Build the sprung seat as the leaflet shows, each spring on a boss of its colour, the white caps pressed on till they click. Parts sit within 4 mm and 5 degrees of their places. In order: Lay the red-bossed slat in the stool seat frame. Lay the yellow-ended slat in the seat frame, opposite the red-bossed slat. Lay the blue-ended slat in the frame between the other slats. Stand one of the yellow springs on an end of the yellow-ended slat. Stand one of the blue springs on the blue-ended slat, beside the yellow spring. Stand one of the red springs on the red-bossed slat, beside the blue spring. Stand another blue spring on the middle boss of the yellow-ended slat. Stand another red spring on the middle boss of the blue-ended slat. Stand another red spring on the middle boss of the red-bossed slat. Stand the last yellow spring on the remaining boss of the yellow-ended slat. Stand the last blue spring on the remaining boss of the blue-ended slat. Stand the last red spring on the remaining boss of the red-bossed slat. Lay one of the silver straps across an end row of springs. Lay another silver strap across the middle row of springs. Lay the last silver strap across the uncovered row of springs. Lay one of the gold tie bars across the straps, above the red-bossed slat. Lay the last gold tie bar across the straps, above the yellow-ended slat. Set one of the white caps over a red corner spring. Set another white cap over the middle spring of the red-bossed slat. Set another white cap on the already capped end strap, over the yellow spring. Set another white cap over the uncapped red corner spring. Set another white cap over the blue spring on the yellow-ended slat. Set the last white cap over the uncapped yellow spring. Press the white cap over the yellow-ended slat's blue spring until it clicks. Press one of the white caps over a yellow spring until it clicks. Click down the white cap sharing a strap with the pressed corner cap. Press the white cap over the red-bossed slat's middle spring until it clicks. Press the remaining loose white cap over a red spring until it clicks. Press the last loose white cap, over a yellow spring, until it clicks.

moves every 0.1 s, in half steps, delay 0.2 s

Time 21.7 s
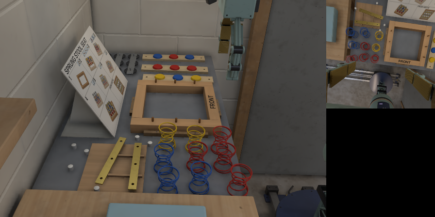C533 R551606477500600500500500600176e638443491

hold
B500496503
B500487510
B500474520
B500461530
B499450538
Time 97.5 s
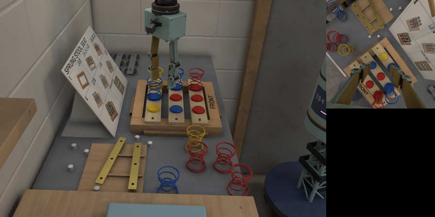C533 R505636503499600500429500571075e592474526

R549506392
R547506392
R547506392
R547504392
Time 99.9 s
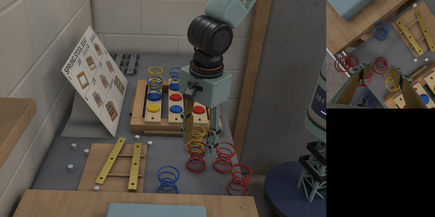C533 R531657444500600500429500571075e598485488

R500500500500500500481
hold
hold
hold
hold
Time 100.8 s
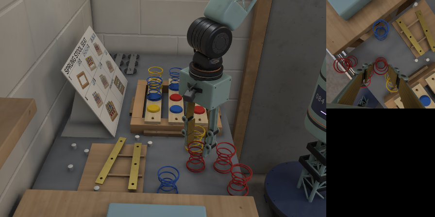C533 R531657444500600500429501571059e598485488

R500470500
R502446499
R500430500
R498412501
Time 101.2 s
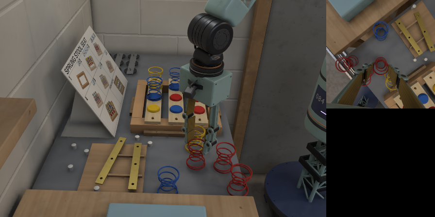C533 R531651444500600500429500571059e601482489

R498400507
R497400527
R491410550
R485436574
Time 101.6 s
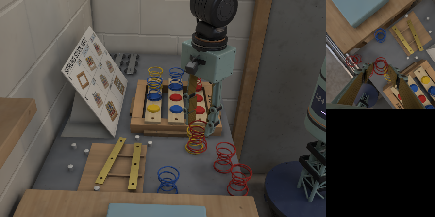C533 R531632446499600500429500571059e608472496

R482458594
R479480604500500500500
R481490608
R479498608
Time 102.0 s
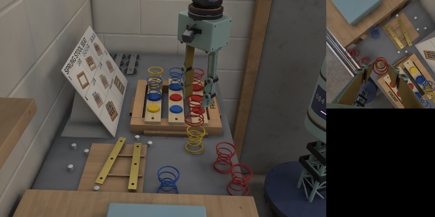C533 R528622464500600498429501571059e611465508

R479504608
R481512608
R481516608503500501500
R480518606
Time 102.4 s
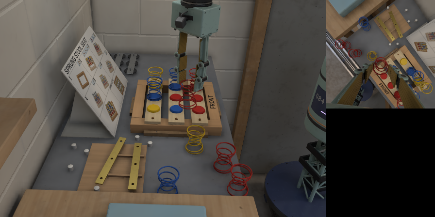C533 R524622486500600498429501571059e609463520

R480518606
R480518606503502501500
R480518606
R482520599501500502500
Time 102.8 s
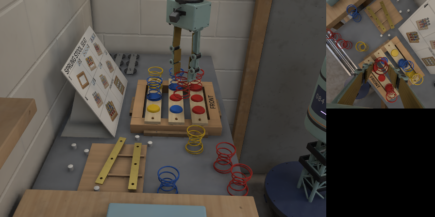C533 R519626508499600497429501571059e606463531

R485528585
R490542559
R493554533
R496548512
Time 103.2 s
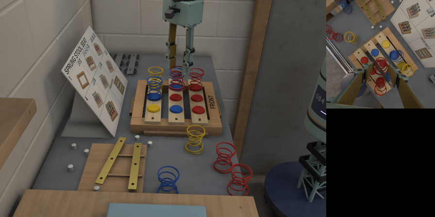C533 R516632526499600496429502571059e601465541

R499532503
R502518499
R501510497
R499504498
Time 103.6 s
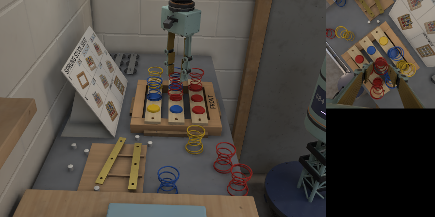C533 R516640527499600498429501571059e597468540

R500500500
hold
hold
hold
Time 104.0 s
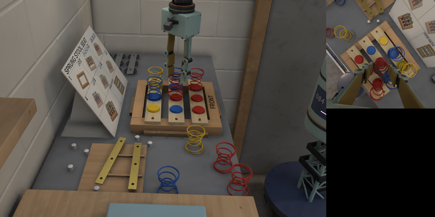C533 R516640527498600498429501571059e596469540

R500502500
R500504500
R500506500
R500508500
R500512500
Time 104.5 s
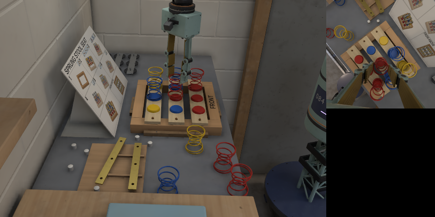C533 R516641527498600498429501571059e596469540

R500512500
R500510500
R500506500
hold
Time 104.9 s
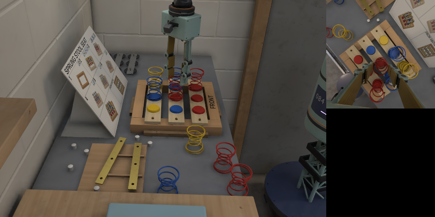C533 R516643527499600498429501571059e595470540

hold
R500500500500500500515
hold
hold
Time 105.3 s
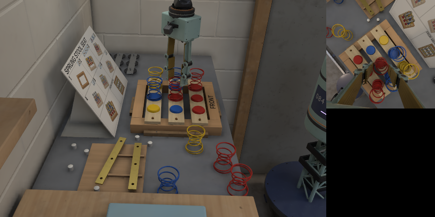C533 R516644527499600498429501571059e594470540

hold
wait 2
R500486500
R501472497
R507458485
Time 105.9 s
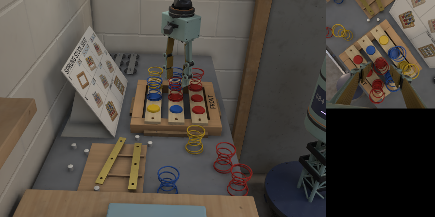C533 R516644527499600498429501571075e595470540

R515458466
R526472445501500497500
R533490428
R536504414
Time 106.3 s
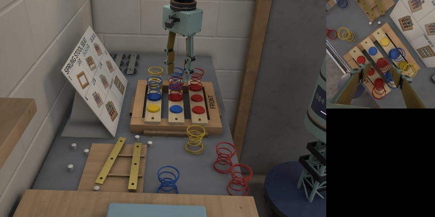C533 R518636523498600498429501571075e601466537

R541504405
R544504402
R544506400
R544504402499500498500
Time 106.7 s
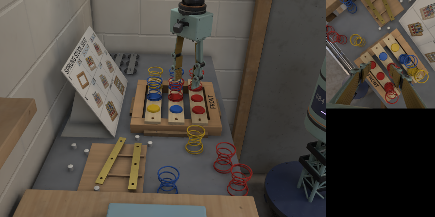C533 R526636505499600499429500571075e605464526

R542504403
R542504403
R544506402
R544506402497500499500
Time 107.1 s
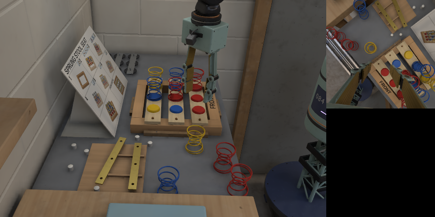C533 R536637482499600500430499571075e609465514

R544506402
R542504403
R541504403
R537508411499500498500
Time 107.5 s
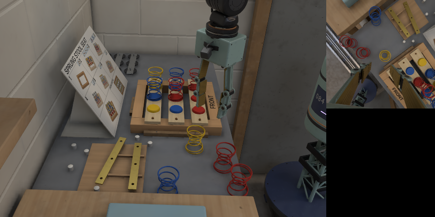C533 R544638464499600500430499571075e614466502

R533516423
R524536446
R514550469
R506546487
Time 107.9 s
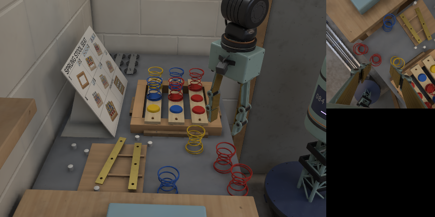C533 R552640446499600502430498571075e616469491

R500534496
R500516500
R498510501
R501504502
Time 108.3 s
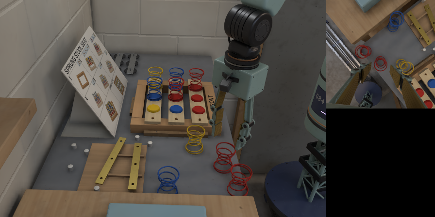C533 R553649443500600501430499571075e613473488

hold
hold
hold
R500514500
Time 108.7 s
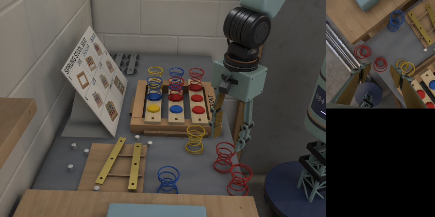C533 R553650444500600500430500571075e612473488

R500528500
R500536500
R500532500
R500520500
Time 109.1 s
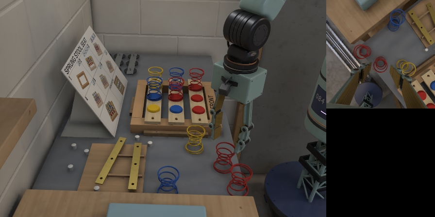C533 R553653444500600500430500571075e610476487

R500510500
hold
R500500500500500500481
hold
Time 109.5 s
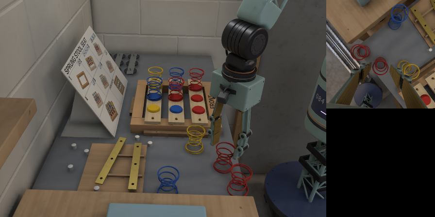C533 R553657444500600500430500571075e609477486

hold
hold
hold
hold
